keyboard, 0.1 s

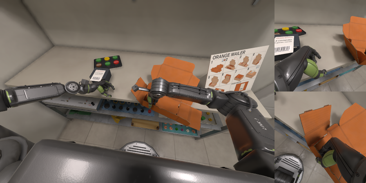R 80 513 274, -5 95 -32, 12 32 94, 0, tips 14 31 124, 19 48 125, 4 43 124, -12 47 122, -27 73 109. L -174 502 366, 68 72 -14, -20 0 -98, 29, tips 14 -16 124, 15 -77 125, 6 -44 74, -10 -40 66, -22 -39 59. Base. Head 8 54. Camera 1407, 0 81 59, 100 0 0

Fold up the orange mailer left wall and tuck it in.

-
